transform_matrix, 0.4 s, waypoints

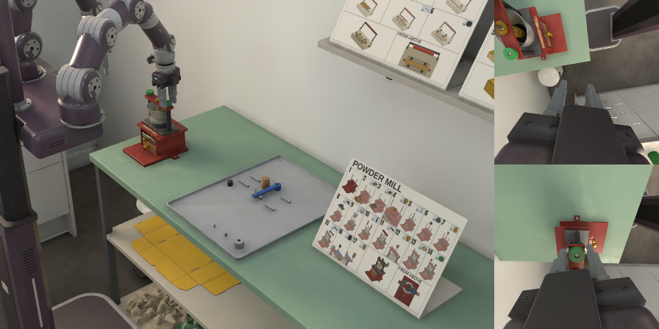R 490 16 1059, 1 0 -100, -98 -21 -1, 38. L 340 219 1142, -5 -12 -99, -94 34 1, 38. Base. Camera -819 -2027 2276, 54 66 -52, 78 -63 0
right matrix: 0.209 -0.978 0.011 0.490 -0.978 -0.209 0.001 0.016 0.002 -0.011 -1.000 1.059; gripper: 0.038
left matrix: -0.339 -0.939 -0.052 0.340 -0.931 0.343 -0.125 0.219 0.135 0.006 -0.991 1.142; gripper: 0.038
base: 0.000 0.000 0.000

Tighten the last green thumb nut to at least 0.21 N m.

right matrix: 0.902 -0.432 0.012 0.490 -0.432 -0.902 0.004 0.016 0.009 -0.009 -1.000 1.059
